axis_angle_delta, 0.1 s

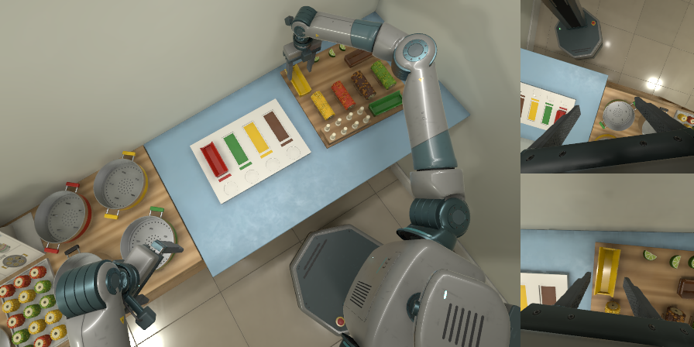R 677 -563 86, 0 0 -100, -54 -84 0, 76. L 587 266 387, 0 0 -100, 0 100 0, 128. Base. Camera 378 58 1086, 19 -18 -96, -83 -55 -7

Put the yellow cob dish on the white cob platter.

right position: 0.3 0.1 -4.0
left position: 0.0 0.0 0.0
base: 0.0 0.0 0.0
